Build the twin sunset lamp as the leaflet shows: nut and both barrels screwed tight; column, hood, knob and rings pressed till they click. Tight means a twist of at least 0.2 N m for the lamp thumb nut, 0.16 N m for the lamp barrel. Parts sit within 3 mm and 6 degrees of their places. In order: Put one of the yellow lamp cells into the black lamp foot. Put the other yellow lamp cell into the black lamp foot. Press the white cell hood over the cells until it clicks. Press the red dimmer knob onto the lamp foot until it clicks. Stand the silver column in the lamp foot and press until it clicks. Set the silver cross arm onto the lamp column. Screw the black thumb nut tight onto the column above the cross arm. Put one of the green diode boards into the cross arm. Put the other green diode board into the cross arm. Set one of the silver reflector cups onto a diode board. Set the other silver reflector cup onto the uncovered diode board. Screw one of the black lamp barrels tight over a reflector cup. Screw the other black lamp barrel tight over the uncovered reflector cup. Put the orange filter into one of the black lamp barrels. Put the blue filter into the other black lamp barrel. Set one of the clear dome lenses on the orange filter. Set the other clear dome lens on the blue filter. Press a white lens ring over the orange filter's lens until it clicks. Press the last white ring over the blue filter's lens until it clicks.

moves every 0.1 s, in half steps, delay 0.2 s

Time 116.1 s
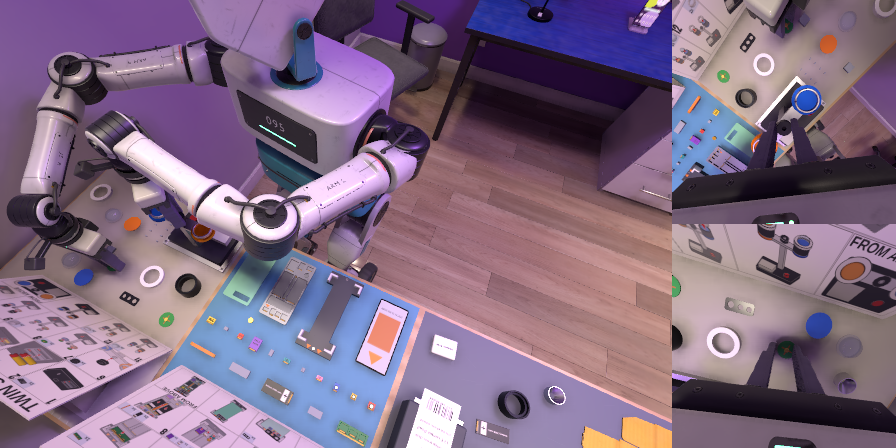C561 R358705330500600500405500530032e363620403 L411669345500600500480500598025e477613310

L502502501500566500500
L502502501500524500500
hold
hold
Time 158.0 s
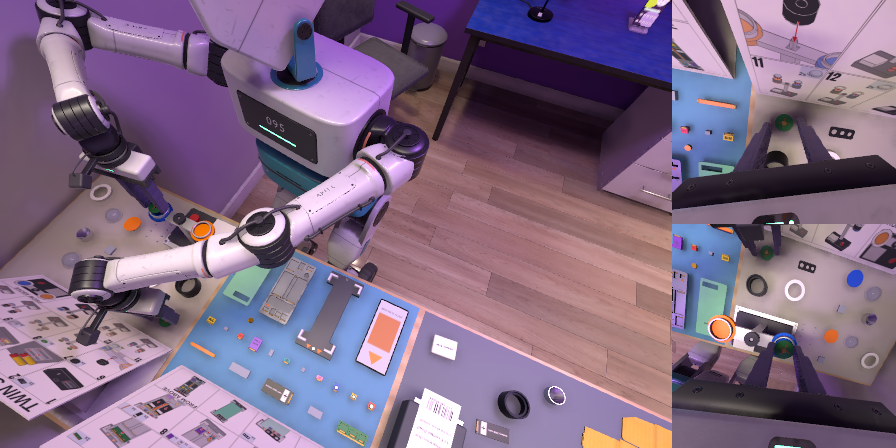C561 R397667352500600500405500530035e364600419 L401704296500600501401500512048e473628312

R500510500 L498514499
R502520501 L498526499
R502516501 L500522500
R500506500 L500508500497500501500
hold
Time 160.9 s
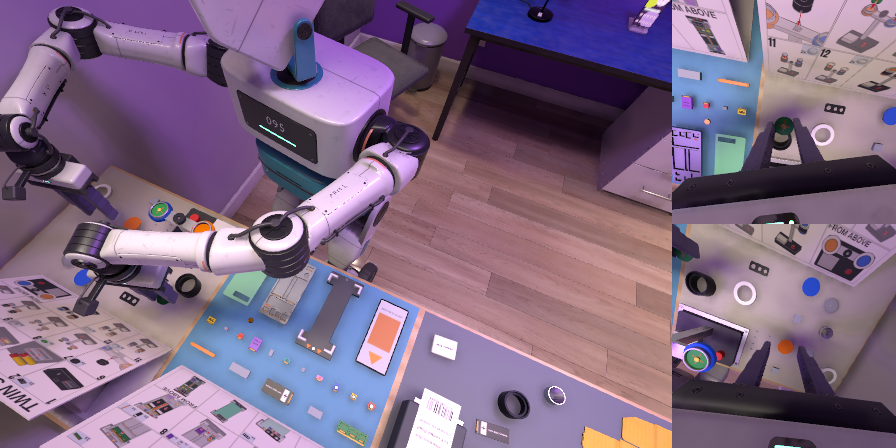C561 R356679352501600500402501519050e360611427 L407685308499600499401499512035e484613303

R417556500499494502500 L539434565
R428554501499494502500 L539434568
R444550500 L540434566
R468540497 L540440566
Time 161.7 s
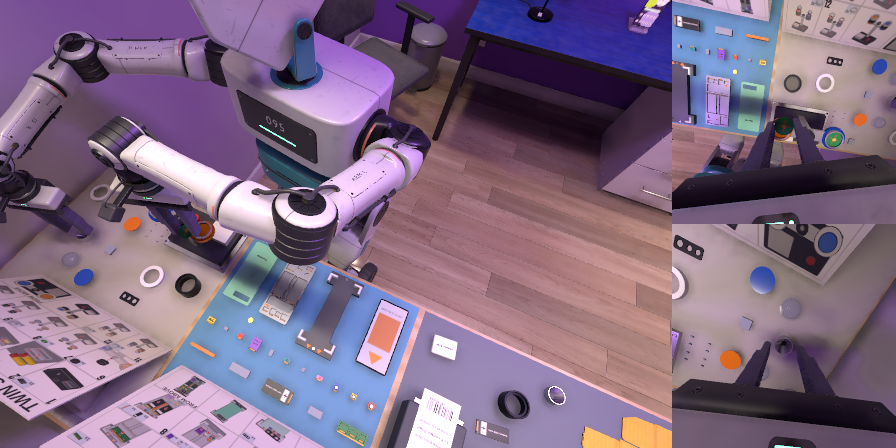C561 R332699352500600500401500513050e359620421 L425660337499600500401500511035e491597302

R501500498 L503532504
L500518500
hold
hold
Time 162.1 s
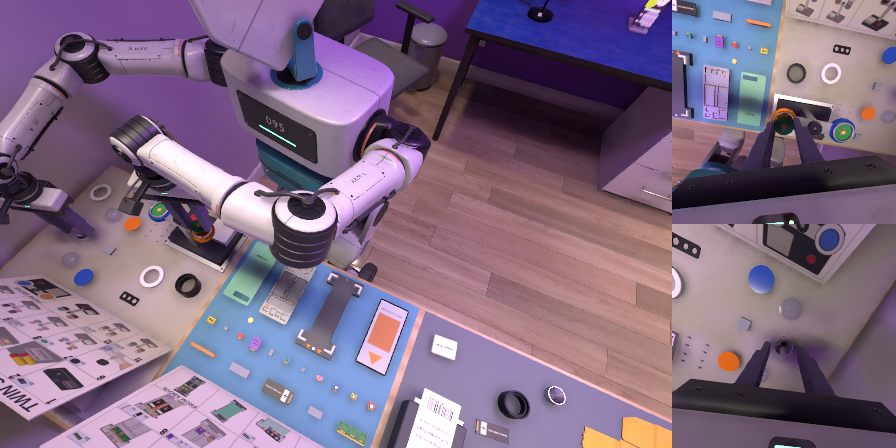C561 R332699352500600500401500513050e359620421 L426667339500600500401500511035e491600301

hold
hold
R500514500 L500510500
R500526500 L500518500
R500530500500498500500 L498516499
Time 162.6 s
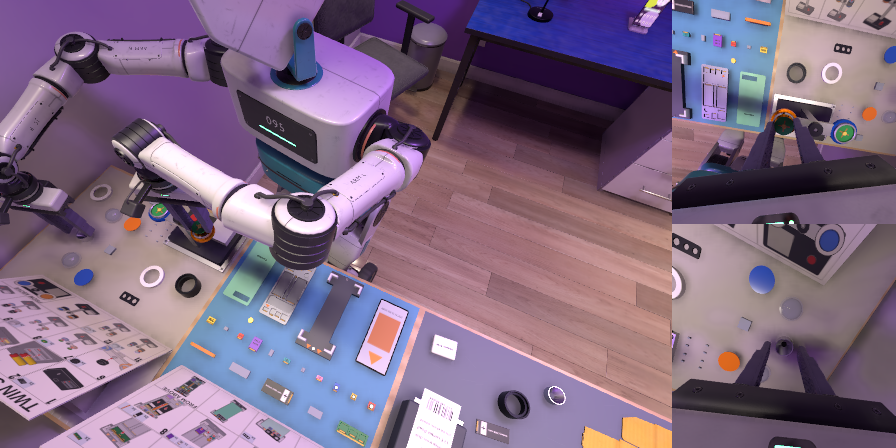C561 R332701352500600500401500513050e359620421 L426668339500600500401500511035e491600301

R500524500
R500512500
hold
hold
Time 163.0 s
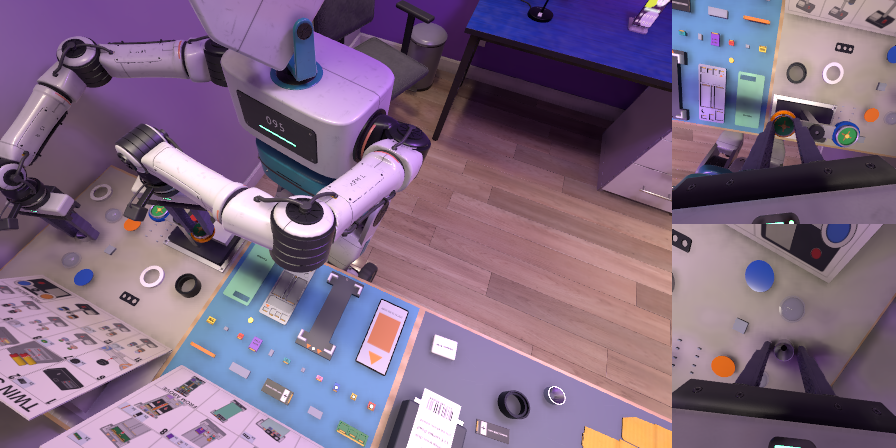C561 R332705352500600500401500512050e359622420 L425669339500600500401500511035e490601301

R500500500500500500482 L500500500500500500510
L500500500500500500505
hold
hold
hold
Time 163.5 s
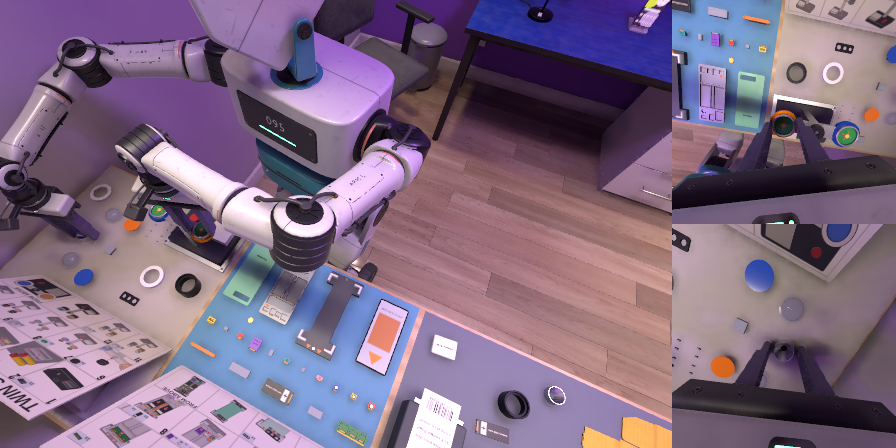C561 R332705352500600500401500512034e359622420 L425669339500600500401500511040e490601301

hold
R502500501500500500497
hold
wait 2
R500476500 L505478498
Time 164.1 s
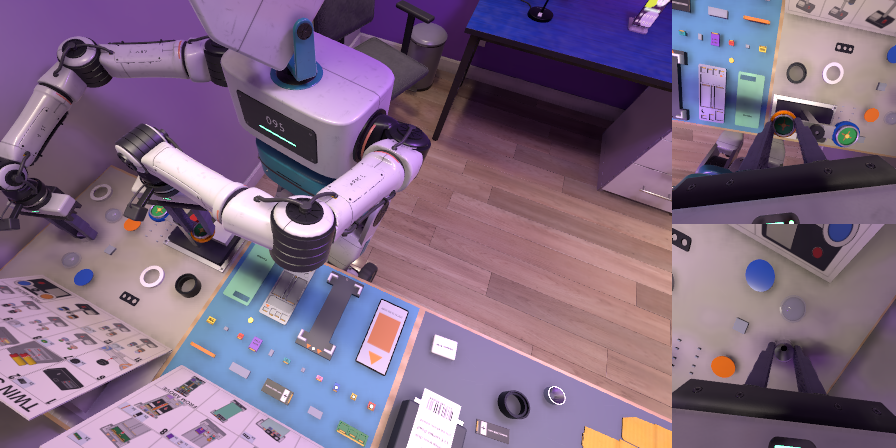C561 R332705352500600500401500512034e359622421 L425669339500600500401500511040e490601301

R506450501e501474507 L515458492500498500503
R525430499 L541464472500496500500
R547424500 L568482454500492500504e571484462
R566426498 L585494445500486500500
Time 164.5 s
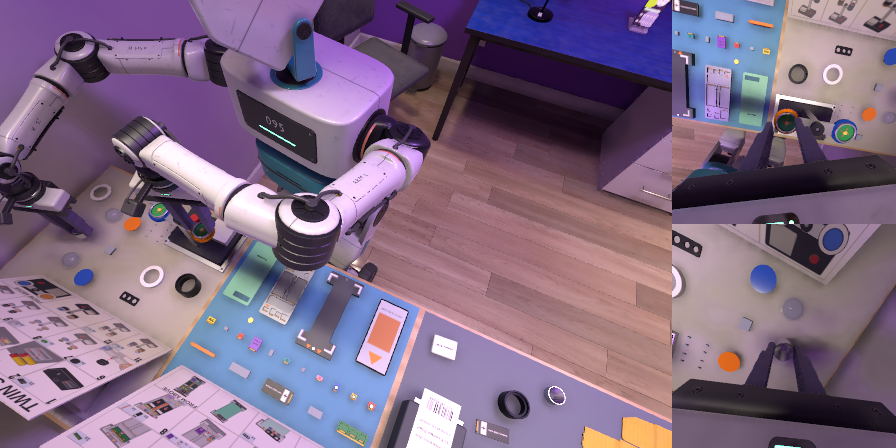C561 R334696352500600499401500512034e359618423 L430663336500600500401500510043e495598299

R580432498 L590500443500480500500
R584436498 L590504443501478498500
R587440497 L590504443499476497505
R589440498 L592504444499476497500
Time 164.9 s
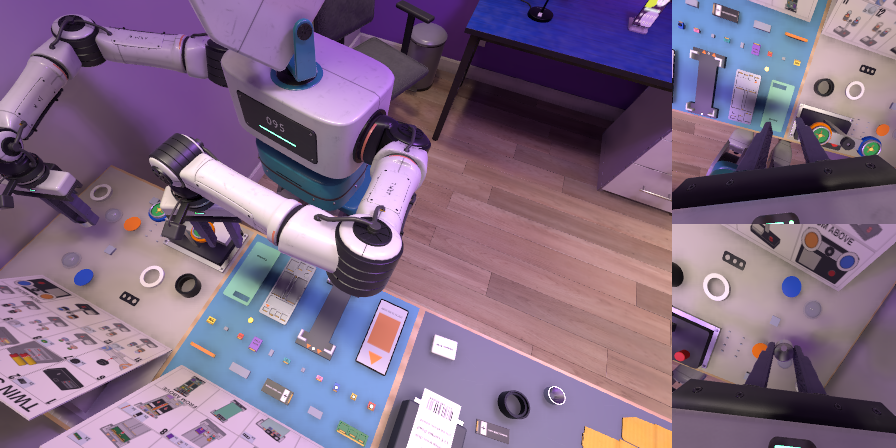C561 R353679352499600499401499512034e360612427 L451663322499600500400499494049e516598289

R589440498e506468496 L592506444501476498500e607510485
R589442498e509464491 L592506444501476498500
R591446497 L593506446499476497500
R596458498 L594506449499476497500
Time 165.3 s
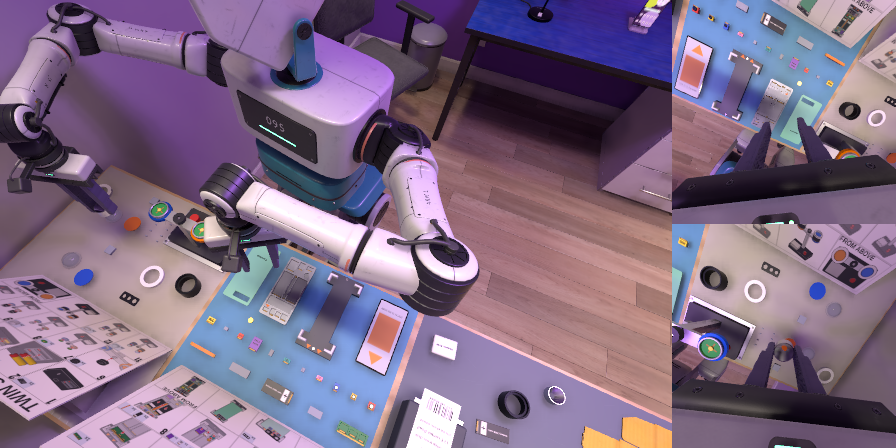C561 R369668352499600499401499512034e361605427 L469664312499600500402499478049e540601286

R598472497 L594506449501476498500
R591490497 L594508449501476498500
R580504498 L595508450499476497500e600528533
R550516499 L596510453499476497500
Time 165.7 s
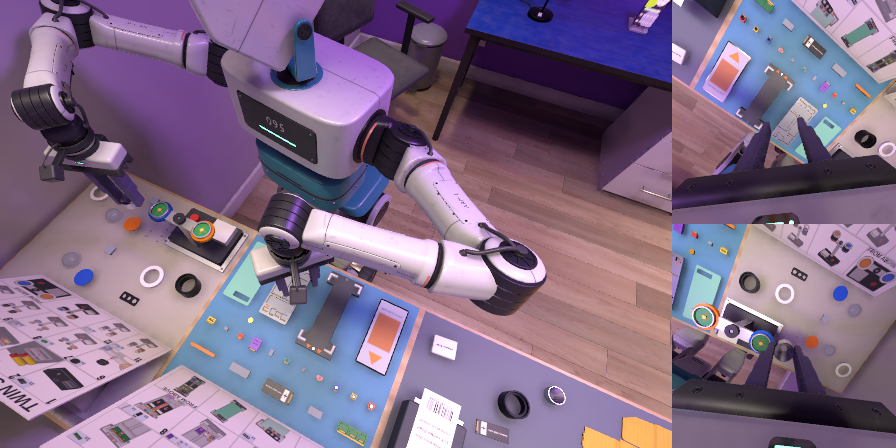C561 R392662352499600500401499512034e363600422 L493666300499600501409500459049e564608290

R525522499 L595510455498476499500
R509516500 L596512457499476497500
L596512457499476497500
R498500499 L598514458499476497500
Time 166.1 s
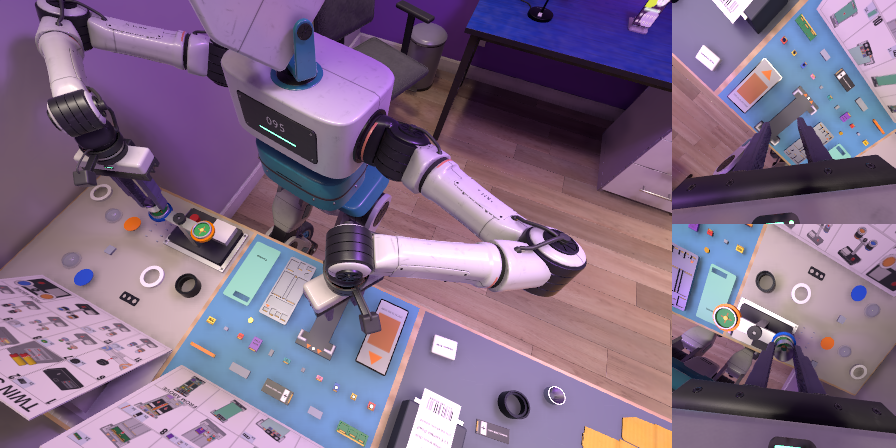C561 R398665352500600500401500512034e364600419 L511668291499600500417500445049e584617300

L598516458499476497500
L599516461498476499500
L598518463498476499500
L599520465499476497500
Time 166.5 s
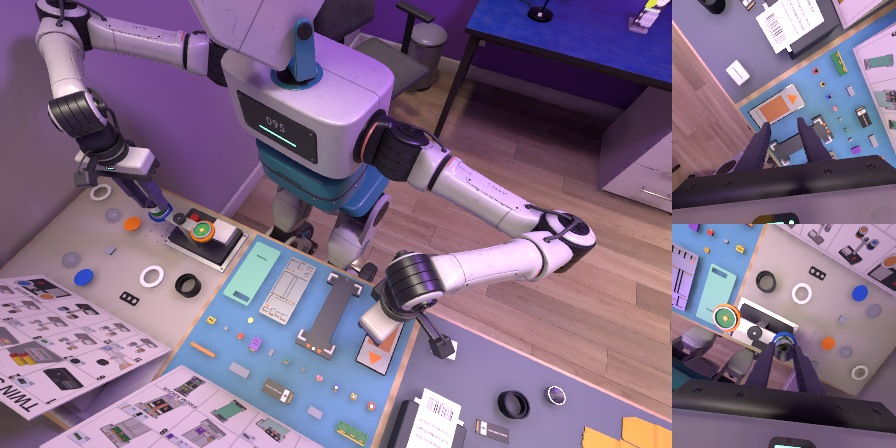C561 R397665352500600500401500512034e363600419 L533671283499600500428500430049e598626314

L599522465499476497500e529532553
L599524465501476498500
L598524467500476500500e521514547
L600524468499476497500e523492548
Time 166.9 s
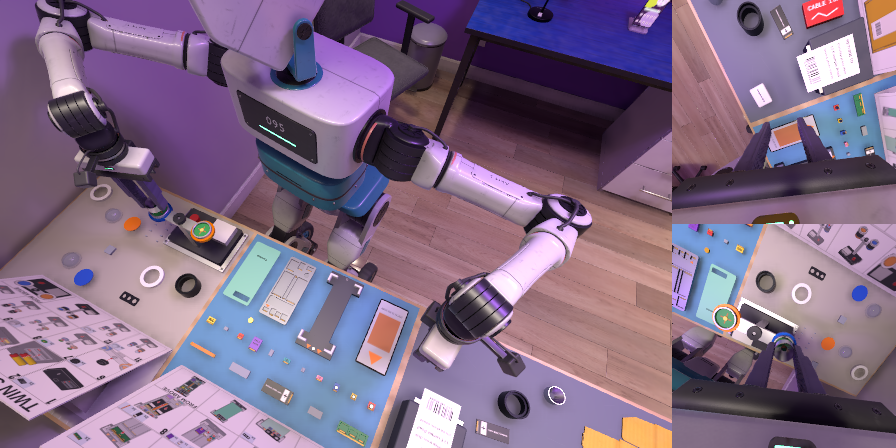C561 R397665352500600500401500512034e363600419 L555676276499600501442500418049e605632326

L601522469499476497500e517490538
L600524468499476497500e510500528
L598524467498476499500e507506522
L599526470498476499500
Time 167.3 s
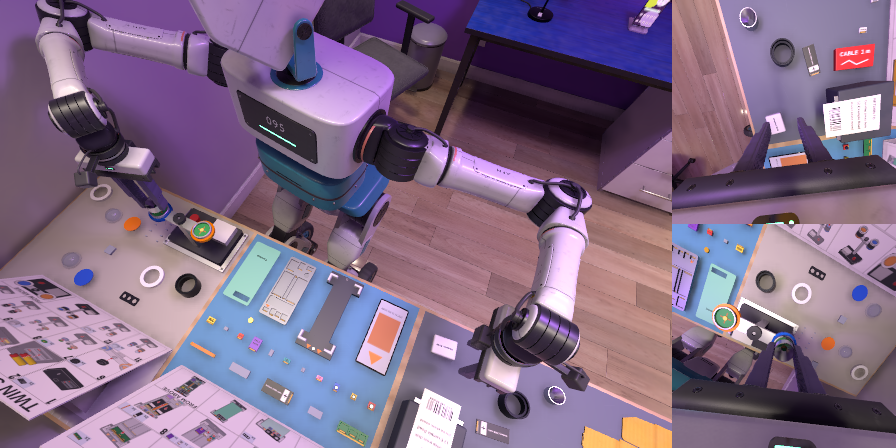C561 R397665352500600500401500512034e363600419 L577682270499600501458501409049e608632335

L599526470498476499500
L599526470499476497500
L599526470499478497500e497500489
L599526470496480498500e496502487
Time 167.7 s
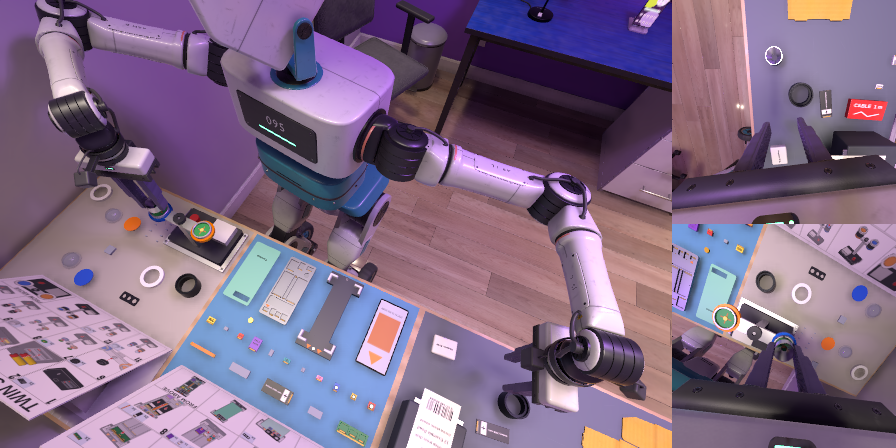C561 R397665352500600500401500512034e363600419 L602688263499600501478501403049e609631337

L597528469496484498500e493494478
L586530472499490497500e489494469
L568532477499494497500
L540532483
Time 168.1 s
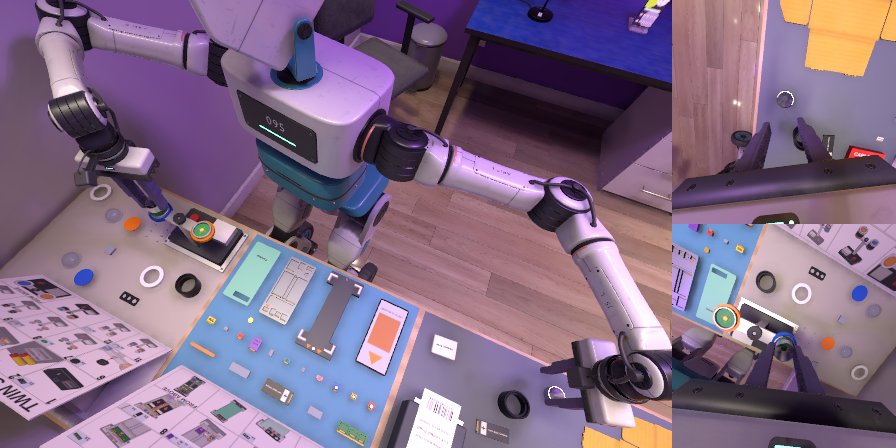C561 R397665352500600500401500512034e363600419 L620694259499600501487501401049e607631332

L516528490
L501516494
hold
L498500499
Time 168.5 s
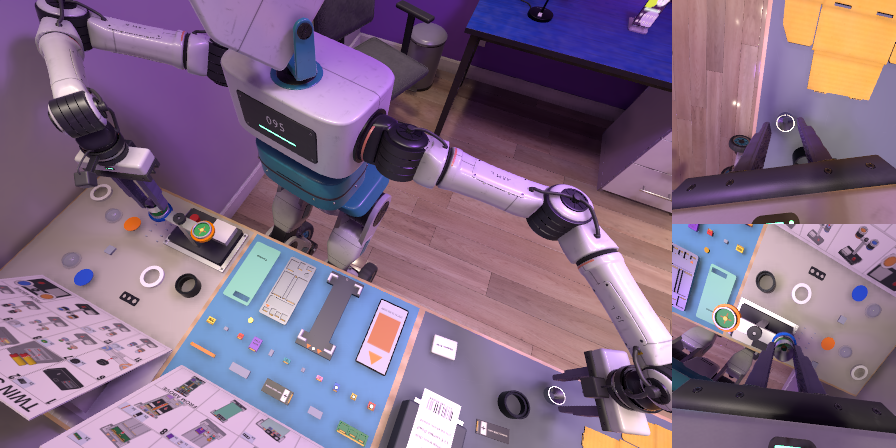C561 R397665352500600500401500512034e363600419 L625699257500600501489501401049e606630329

hold
hold
hold
R502510501 L499514497
R502518501 L499526497
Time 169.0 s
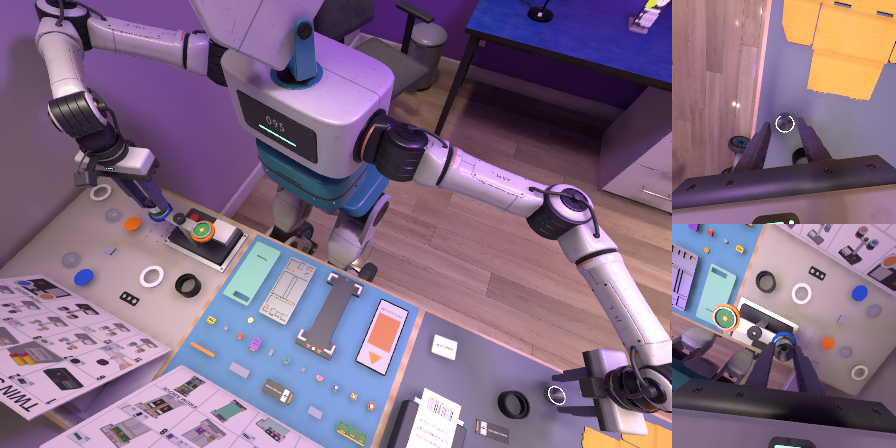C561 R397665352500600500401500512034e363600419 L625699257500600500489500401049e606630329

R500520500 L499528497
R500516500 L500522500
L502512501
R500502500 L502504501
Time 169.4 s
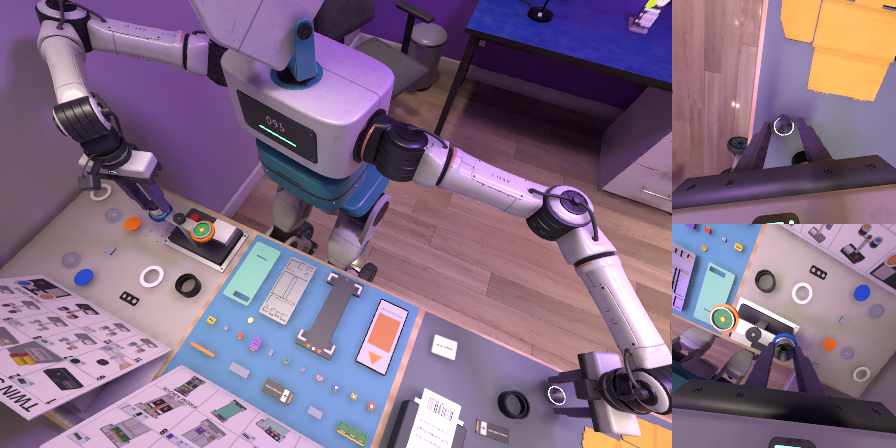C561 R397668352500600500401500512034e363602419 L625704256500600500489500401049e606630328

hold
L500500500500500500483
L500500500
hold
hold
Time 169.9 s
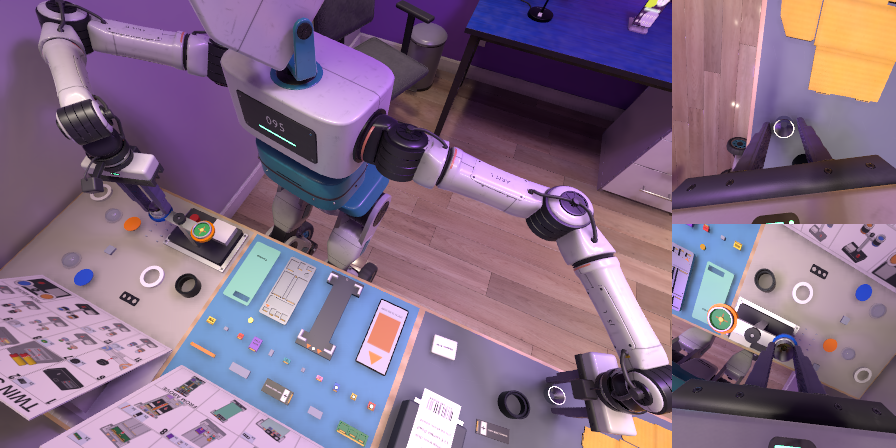C561 R397669352500600500401500512034e363602419 L625705256500600500489500401049e606630328

hold
hold
R500500500500500500510 L500500500500500500496
R500500500500500500508
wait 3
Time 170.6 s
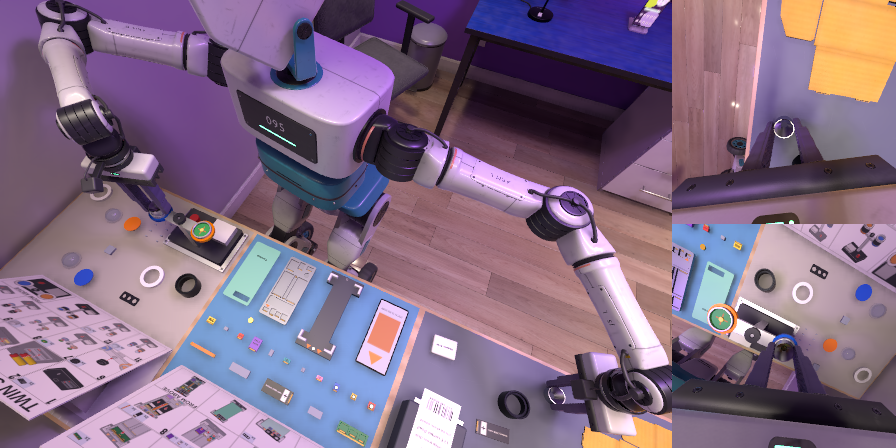C561 R397669352500600500401500512042e363602419 L625705256500600500489500401034e606630328

hold
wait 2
R499476502 L497476501
R495452509 L490450502
R479444532 L468434510e508502515
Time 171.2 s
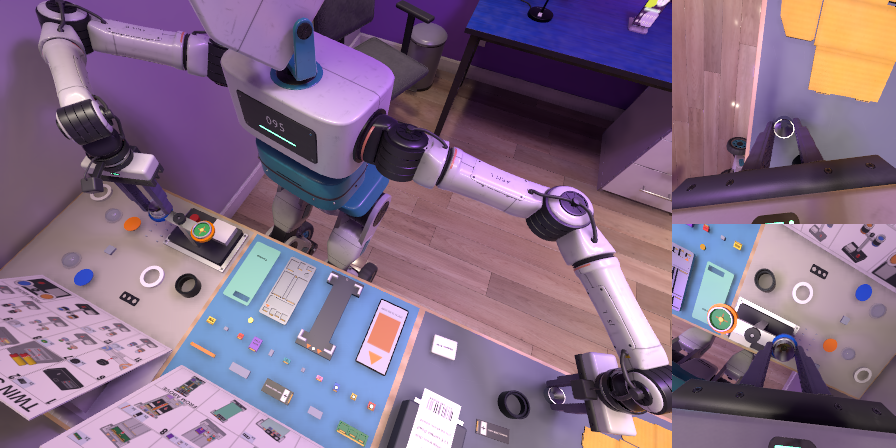C561 R397665352500600500401500512042e363601419 L625702256500600500489500401034e606630329

R461454554500500500503e497496566 L442432517e510508525
R448484575e496516586 L424436521e510506525
R443514585502500501504 L411444524e507502522
R439528588 L405450528
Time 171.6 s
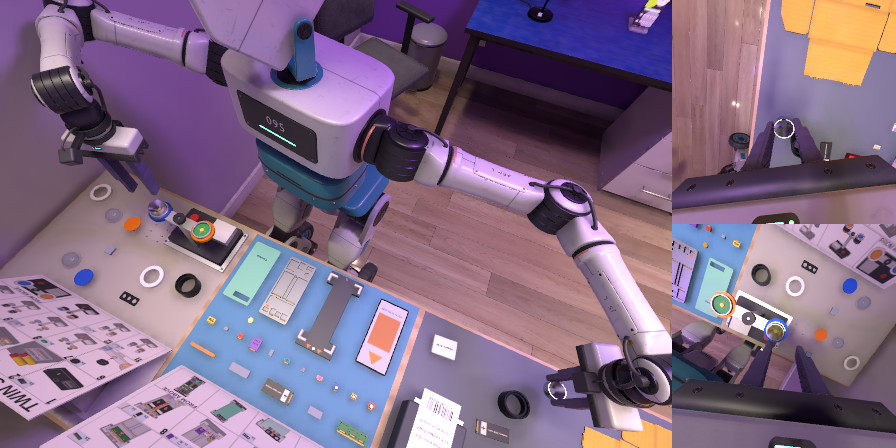C561 R390658362500600499401500512042e363601432 L614689259501600499489499401034e608631334

R440530586 L405450528e504486506
R440530586 L405452528e504470502
R439528588502500501504 L403454527e502466496
R439530588 L400460527
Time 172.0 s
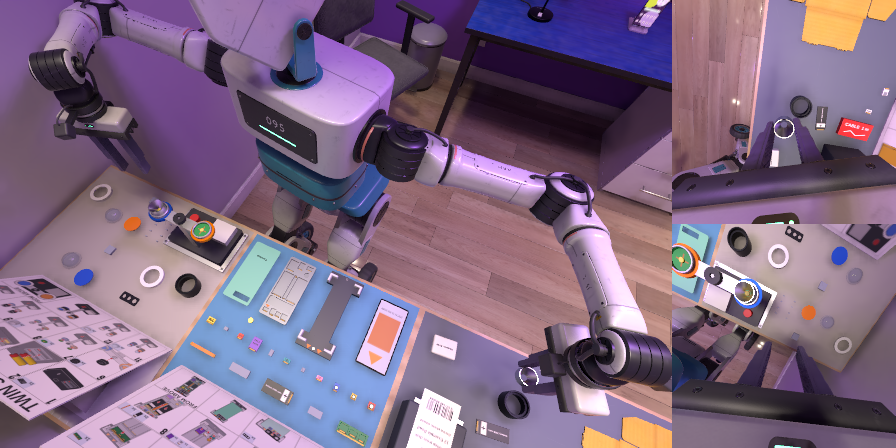C561 R376664381500600499401500512046e364613454 L594678265501600499489500401034e609628336

R441530584 L399464529
R446526578e519530537 L397468530e491478478
R451522569e534542551 L396472532e488480471
R464518553 L396480532
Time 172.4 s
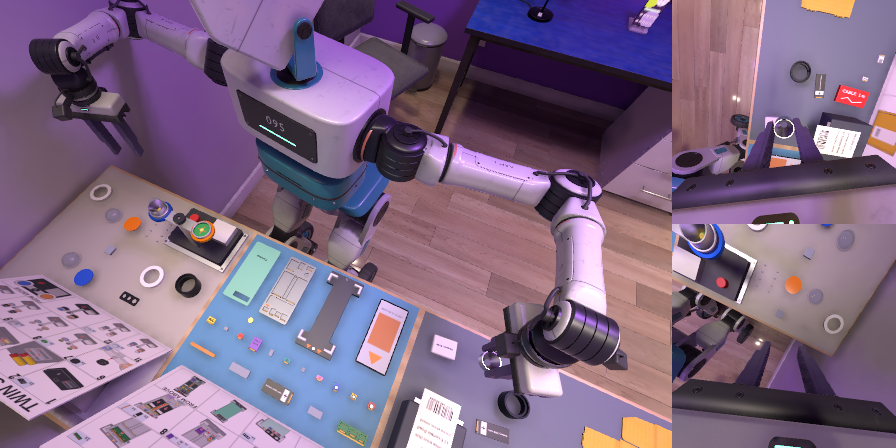C561 R364671399500600500401500512050e371624471 L572669271501600499489500401034e608624333

R476512533 L393484533
R488504514 L393488533
L395492534
L397492535
